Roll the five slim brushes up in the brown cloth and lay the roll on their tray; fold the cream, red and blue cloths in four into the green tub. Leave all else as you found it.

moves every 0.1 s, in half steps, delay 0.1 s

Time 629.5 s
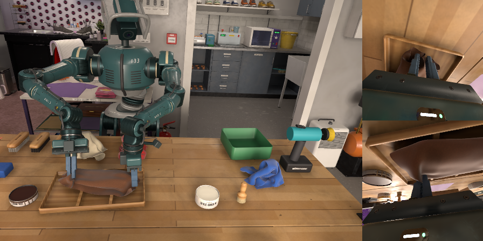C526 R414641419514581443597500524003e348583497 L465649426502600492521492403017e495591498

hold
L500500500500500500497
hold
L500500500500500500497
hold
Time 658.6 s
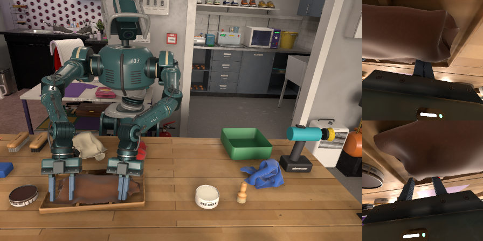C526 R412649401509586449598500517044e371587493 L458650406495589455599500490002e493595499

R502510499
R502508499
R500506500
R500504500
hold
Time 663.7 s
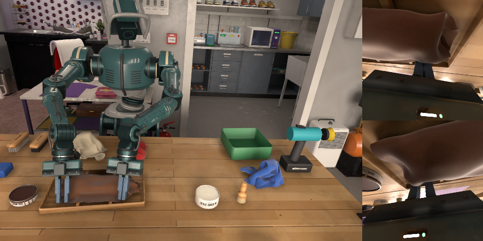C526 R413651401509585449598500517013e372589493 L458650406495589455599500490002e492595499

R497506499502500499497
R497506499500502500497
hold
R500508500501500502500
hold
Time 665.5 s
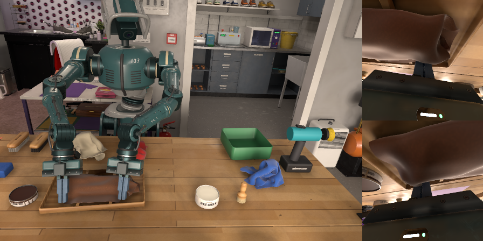C526 R413651401509586449598500517002e372589493 L458649407496589455600500490002e493595499

R497462508503500501500 L503464503496496500500e522478499
R495458509503500503500 L504462505
R496460511505500502500 L503462507498496501500
R497460514507502501500 L504462514500494500500
R495460519507502501500 L504460518504494498500
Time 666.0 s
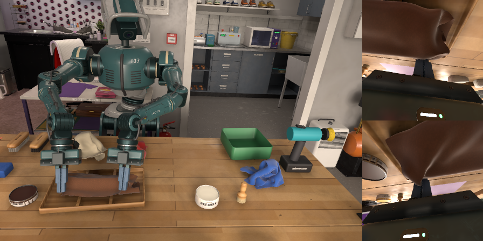C526 R412641403508587452598500517002e369583493 L459640408497588452600500493002e499590499

R494458527508502503500 L505458526510494498500
R495458533512504501500 L504460533513494499500
R494462536512504501500 L503462538513494499500
R493468538512504503500 L504468540514494498500
R492474541515502504500e488472503 L504474540516494497500
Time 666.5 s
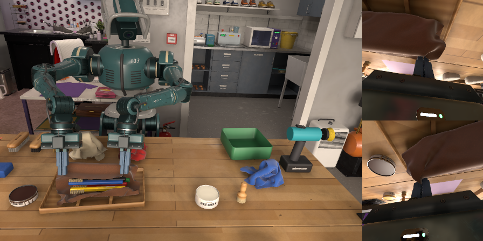C526 R412630411506591459599500515002e364575494 L459629416499591459600500498002e503585499

R494478540517498504500 L503478542516494497500
R492482543517496504500 L502482545517496499500e512484503
R492484547517496504500 L503484547517496499500e512484501
R492486547517498504500 L503488547517496499500e512492503
R491492545515498504500 L503492547517498499500e512496501
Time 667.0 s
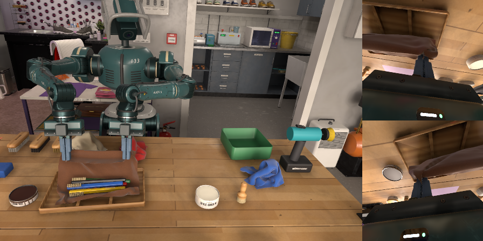C526 R411624423504596473599500517002e359570495 L458623428501596472600500502002e506581500

R492500547515498504500 L503500547516498497500e512498503
R490506548515500504500 L502506549514498498500
R490510548514500503500 L502510549514500498500
R491512545514500503500 L501514548515500500500
R491512539512500503500 L502514539514500498500
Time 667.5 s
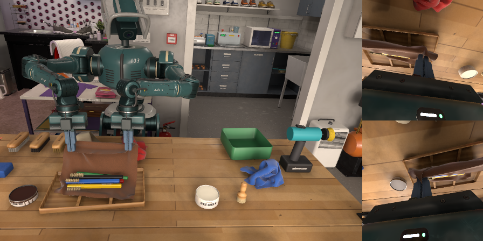C526 R410624436503599486598500518002e354568496 L457623441500599486600500503002e510581501

R491512530511500504500 L502512530512500497500
R493508518 L504508518
R494504507503500501500
hold
R495502498
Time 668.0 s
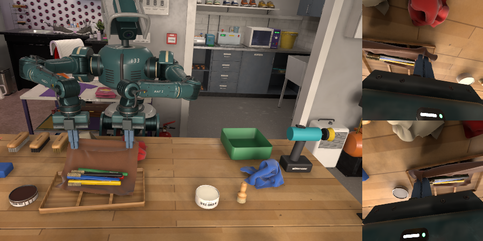C526 R410626443501600493598500518002e352569496 L457625447500600493600500503002e511583501

hold
hold
hold
R494502511503502503500 L503502512504500498500
R494502527508502503500 L500502524508502499500
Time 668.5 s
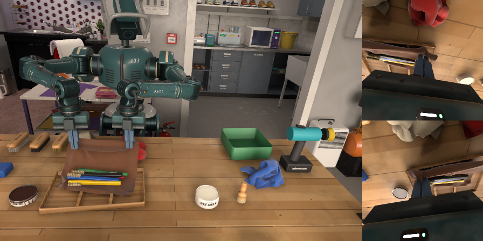C526 R410626442502600493598500517002e352569496 L457625447500600493600500503002e511583501

R495500537511502504500 L499502533513504499500
R495502544512502503500e491490504 L499502538514504498500
R496502545514504503500e491492504 L498504540514504498500
R498502545516504502500 L497504538515502500500
R498506540517502504500 L498506536517502499500e503496501
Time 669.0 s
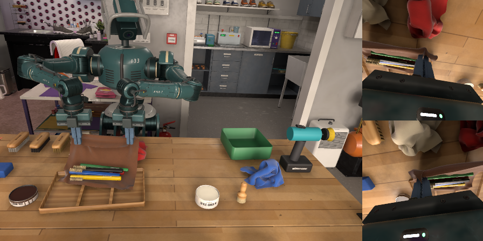C526 R409626452499600503599500515002e350568497 L456625456500600503600500500002e512584502

R496510537517502504500 L497508534517502499500e503490501
R496512537519502503500 L497512534517502499500e503490501
R497514534519502503500 L497514532519502498500e495498498
R497514528516502502500 L498514525517502499500e495500498
R499512522512500501500 L498512521513502501500e497502499
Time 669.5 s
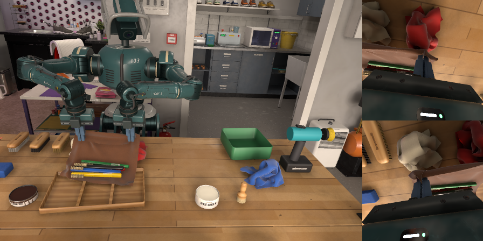C526 R408628463497598518599500513002e349570497 L455627465501598518600499499002e513583502

R499506513507500501500 Le500500500
L500500504502500499500
hold
hold
hold
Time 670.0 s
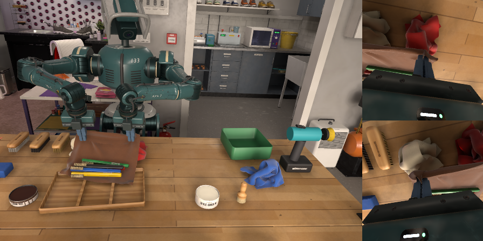C526 R408630466497597524599500512002e349571497 L455629468501597524600500498002e512583502

hold
hold
hold
hold
hold
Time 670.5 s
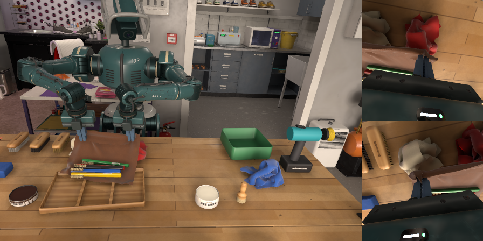C526 R408630466497597524599500512002e349571497 L455629468501597524600500498002e512583502

hold
hold
R500502500500500500510 L500502500500500500510
R500502500500500500515 L500504500500500500515
R502502499 L499504498
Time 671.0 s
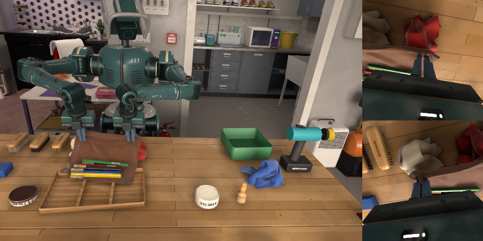C526 R408630466497597524599500512002e349571497 L455629468501597524600500498012e512583502

R502502499500500500524 L499502498500500500510
R502502499 L497502499
R501500497500500500524 L499500498
R499494494497500499500 L501492493497500499500
R497484488495500498507 L504482489496500500500
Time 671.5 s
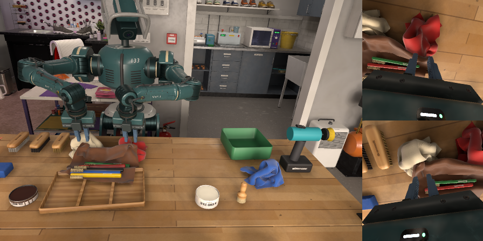C526 R408630465497597524599500512026e350571497 L455629467501597524600500498026e512583502

R495470483491500500500 L506472484491500500500
R492464482488500499500 L509466481489500500504
R492466482488500499500 L508466483489500500500
R494474485491500500500 L507472486491500500500
R496484491 L505484491
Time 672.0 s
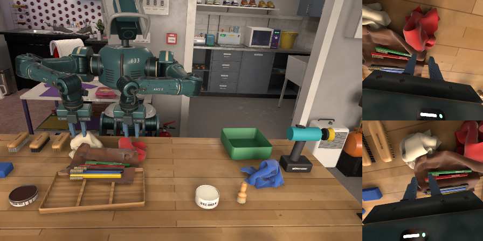C526 R407623460498599515599500512028e348568498 L456622463501599516600499498030e513579502

L501496497498500501500
hold
hold
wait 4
R503498501
hold
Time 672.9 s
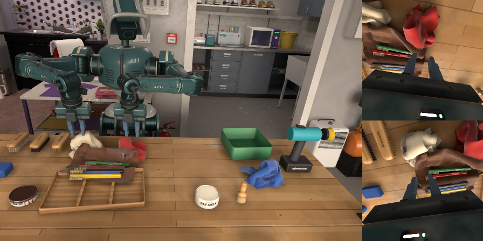C526 R406621460498599514599500512028e348567498 L457620462501599514600499498030e513578502

R500498500
hold
hold
R497506488496500500503 L500506485496500500500
R491512475491502500500 L501512467491500500503
R487516464489504500500 L501518454487498499500
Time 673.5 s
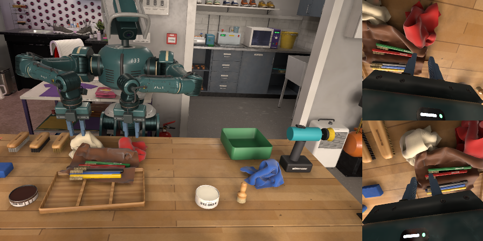C526 R406622458498599512599500512031e348567498 L457621460501599512600499498030e513578502

R484518459488504499500 L501522447485498500503
R483520455486504497500 L501524443482496499500
R483520451484504498500 L501524436480496500500e485502496
R482520449485506500500 L502524434478498501500e484502494
R483522451485506500503 L502524436480498500504e482504495
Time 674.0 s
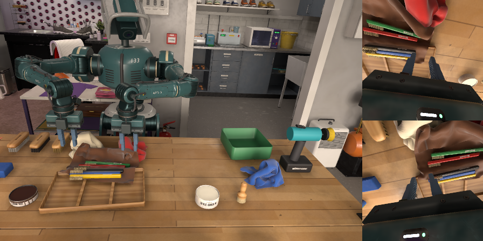C526 R402627446499600500600501508031e347569498 L457627444501600496600499501035e509580500

R484520454484504498500 L500522441480498500500
R484516459486504497500e501502497 L501518447483498501500
R487514466489504500500 L500516456487498499500
R491510474491502500500 L501514467489498500500
R495506485 L499508483
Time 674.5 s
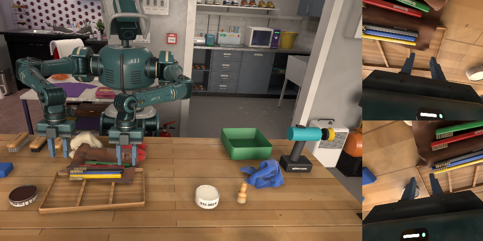C526 R398632435500599488600501504034e347571497 L457633430502598482600499503039e504582499

L499502494
hold
hold
R502514504503496501497 L500512500498500501497
R505528507504490500495 L502524499
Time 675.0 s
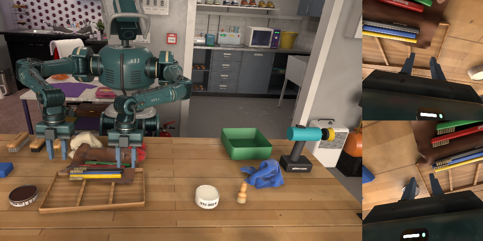C526 R397632434500599487600500504034e347572497 L457634428501598480600500503039e503582499

R508538509506486499500 L501534497
R508540509507484501500 L501538497500498500494
R506540508505488502500 L499540498
R505534507504492500500 L501538497498500501500
R502528504 L500534500
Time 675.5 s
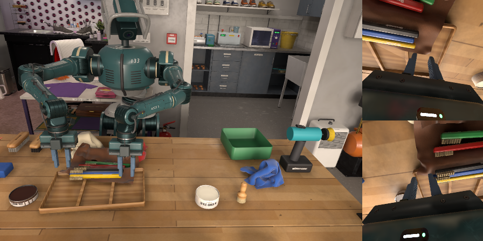C526 R399643436501600492599501516029e349577496 L457643428501598479600500504030e502587499

R501520502500498500497 L500528500
R500516500 L500524500
R499512498 L500520500
L500510500
hold
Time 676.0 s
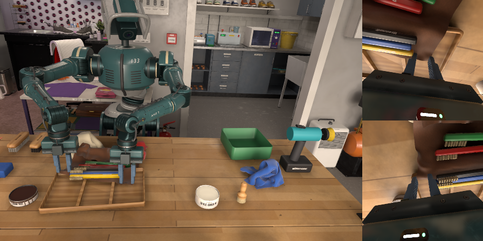C526 R399647436501600493598500517026e350580496 L458650428501598479600500504030e502591500

hold
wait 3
R500504500 L500502500
L500504500
R501506502 L500506500
R501506502 L500506500
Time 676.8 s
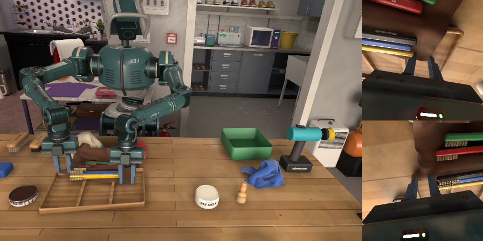C526 R399648436501600492599500517026e350581496 L458650428501598479600500504030e502591500

R498508501
hold
hold
R498508501503500501497 L500506500500500500496
hold
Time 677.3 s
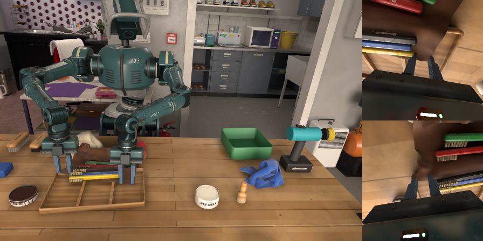C526 R400648436501600492599500517026e350581496 L458650428501598478600500504030e502591500

R500508500 L500508500
R500508500500500500500
R500508500500500500497 L500508500502500499496
hold
hold
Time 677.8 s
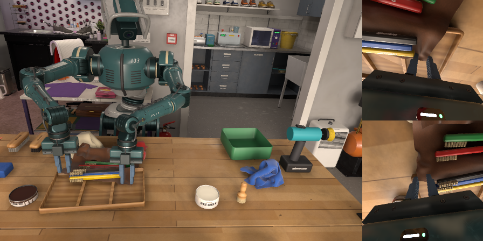C526 R400648436501600493599500517021e350581496 L458650428501598478600500504022e502591500

hold
L500506500
hold
L500508500
hold
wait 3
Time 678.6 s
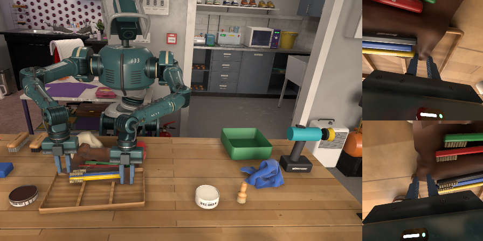C526 R400648436501600493599500517021e350581496 L457650428501598478600500504022e502591500

hold
hold
hold
hold
hold
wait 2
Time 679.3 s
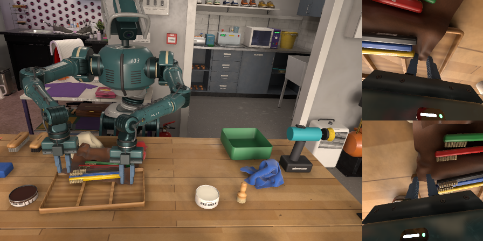C526 R400648436501600493599500517021e350581496 L457650428501598478600500504022e502591500

hold
hold
hold
hold
hold
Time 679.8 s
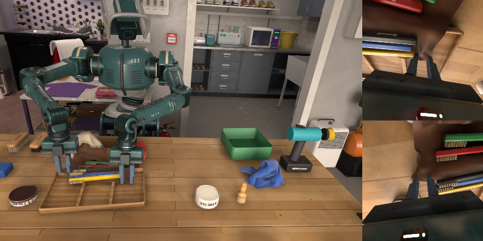C526 R400648436501600493599500517021e350581496 L457650428501598478600500504022e502591500

hold
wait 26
R499508498500500500496 L500508500500500500496
hold
hold
hold
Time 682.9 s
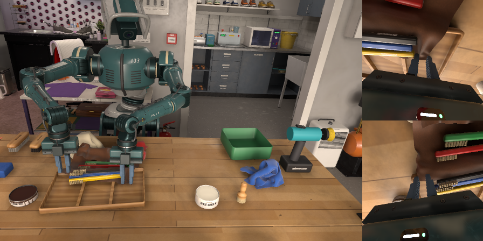C526 R400648436502600493599500517017e350581496 L457650428501598478600500504019e502591500

R500508500501500502497 L500508500502500499496
hold
R498508501500500500497
hold
R497508499500500500497 L500508500500500500496
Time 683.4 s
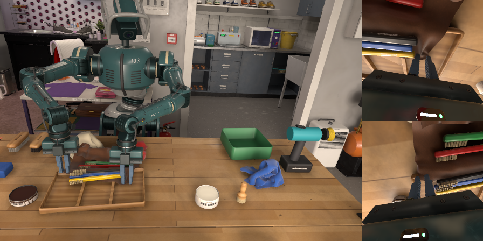C526 R400648436501600492599500517012e350581496 L457650428501598478600500504015e502591500

hold
R497508499501500502497 L502508499502500499497
hold
R498508501501500502508 L500510500502500499497
hold
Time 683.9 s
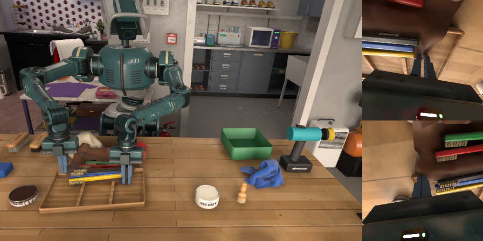C526 R400648436501600492598500517000e350581496 L457650428501598479600500504009e502591500

R500508500502500499497 L500508500500500500500
R500508500502500499497 L500508500500500500503
hold
R497508499500500500507
hold
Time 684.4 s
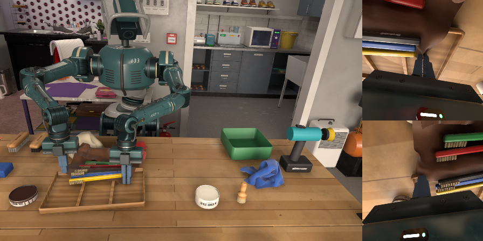C526 R400648436501600493598500517002e350581496 L457650428501598478600500504004e502591500

hold
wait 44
R500508500501500502495 L500510500502500499495
hold
R500506500500500500500 L500508500
R499508498
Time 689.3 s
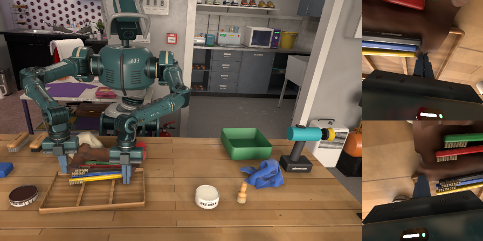C526 R400648436501600493598500517000e350581496 L457650428501598478600500504001e501591499

hold
hold
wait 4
R497490499500496500510
R496478500501490502500
R496470500500486500500
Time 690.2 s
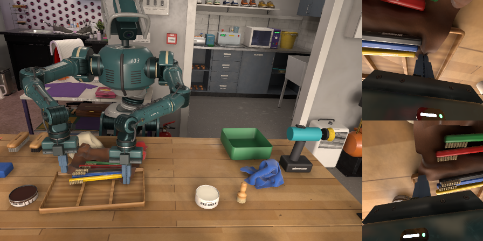C526 R400648436501600493598500518000e350581496 L457650428501598478600500504001e501591499

R496472502502484499505
R498480501503482501500
R501490502501480502503
R502494504500476500500
R498496505500474500503
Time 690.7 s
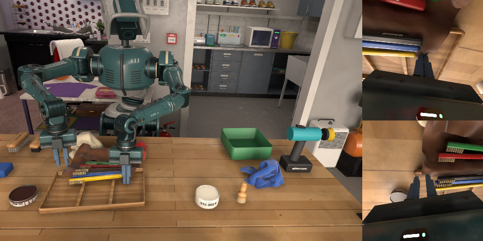C526 R399641437502600494594500534016e348578497 L457650428501598479600500504001e501591499

R499496507503472501500
R501496508503468501503
R501498508501466502500
R500498509501466502503e495492502
R500498509503466501500
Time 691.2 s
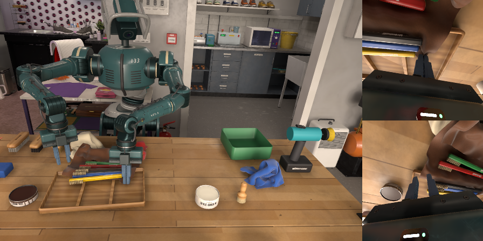C526 R399640439503600495580501559022e347578497 L457650428501598479600500504001e501591499

R500498509503464501503
R500498509501464502500
R500498509501464502503
R500500509501464502500
R499500507502466499503
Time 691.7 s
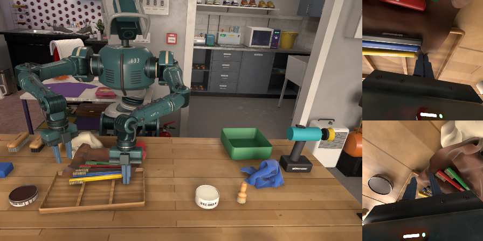C526 R399639442503600497556501583031e345577498 L457650428501598479600500504001e501591499

R501500506502468499500
R501500506500468500500
R500502504500468500500e496496502
R502506504502468499500
R503508503500466500500
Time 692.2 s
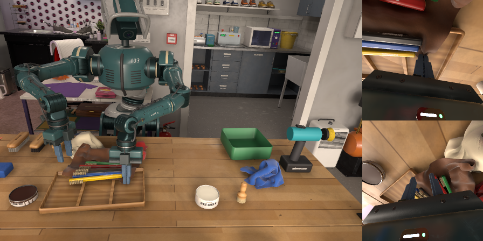C526 R398639444503600499527500596034e344578498 L457650428501598479600500504001e501591499

R504512505500466500503
R502512504499468498500
R503512503499472498500
R503510501500476500500
R503508501502482499500
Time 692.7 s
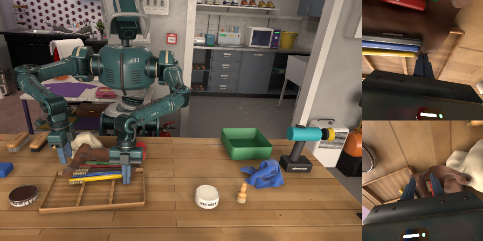C526 R399642445505600500497501600037e344579498 L457650428501598479600500504001e501591499

R501506502502490499500
hold
hold
hold
R502508499
R503516501
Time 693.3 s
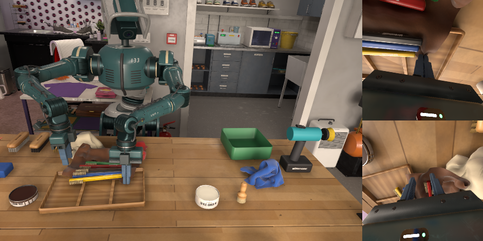C526 R399643446505600501487500599037e344580498 L457650428501598479600500504001e501591499

R502522504
R502526505
R502528505e500506500
R502526505499502498500
R503520503
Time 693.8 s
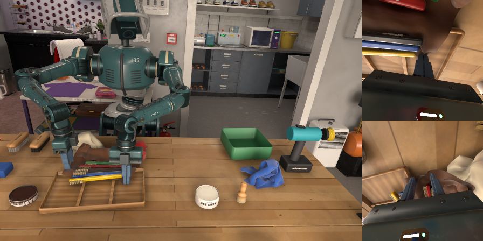C526 R400649447505600501488500599037e344583498 L457650428501598479600500504001e501591499

R502518504500500500500
R501510502
hold
hold
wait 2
R502504499
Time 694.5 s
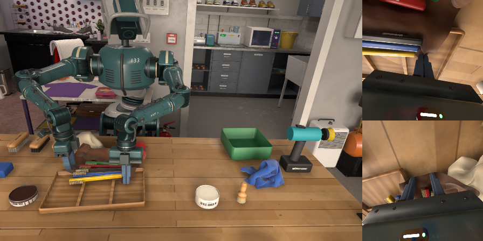C526 R400652448505600500488500599037e344584498 L457650428501598479600500504001e501591499

R502508499
R500508500
R499508498
R499508498
R500510500
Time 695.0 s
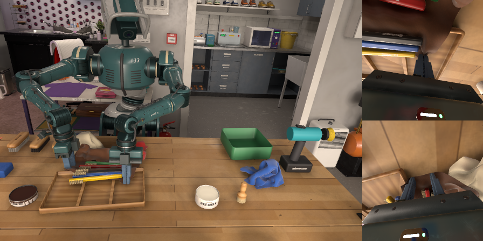C526 R401653448505600500488500599037e344585498 L457650428501598478600500504001e501591499

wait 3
R500510500500500500497
hold
R500508500
hold
R499508498500500500497
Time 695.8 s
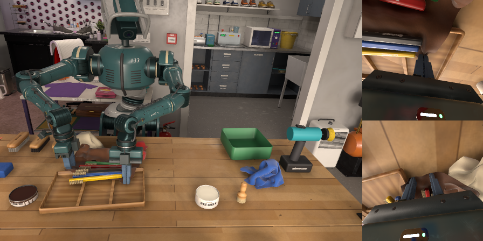C526 R401653448505600500488500599035e344585498 L457650428501598478600500504001e501591499

hold
hold
hold
R500508500500500500497
hold
R499510498
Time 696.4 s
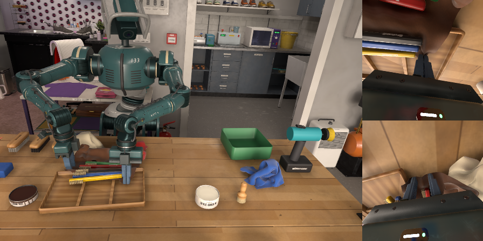C526 R401653447505600500488500599029e344585498 L457650428501598478600500504001e501591499

hold
R500508500
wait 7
R500510500
hold
R500508500
hold
hold
hold
hold
hold
R500510500
hold
R500508500
hold
hold
hold
hold
R500510500
hold
R500508500
hold
hold
hold
R500510500
hold
R500508500
hold
hold
hold
R500510500
hold
R500508500
hold
hold
hold
R500510500
hold
hold
R500508500
hold
R500508500500500500497
hold
R499510498
R499508498500500500497
hold
